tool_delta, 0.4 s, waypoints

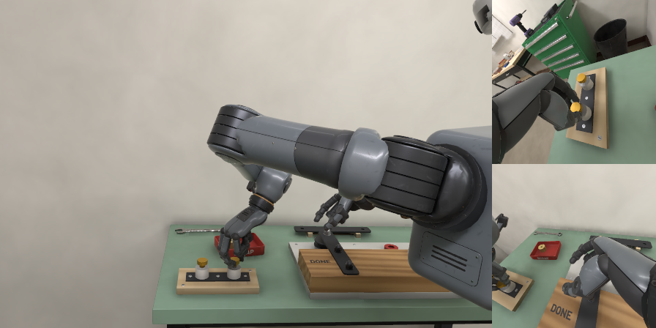R 229 428 1086, -65 73 -20, -14 13 98, 27, tips 17 17 123, 26 76 125, 6 44 75, -13 40 67. L -4 499 999, 0 100 1, 79 -1 62, 16, tips 16 -31 123, 25 -65 124, 6 -63 123, -14 -43 56. Base. Camera 571, 1 25 97, 100 -5 0

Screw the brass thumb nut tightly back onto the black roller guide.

R500500501500500500501t500500500i500500500m500500500r500500500 L501500500500500527503t500501500i500498500m500499500r500501500 B500500500
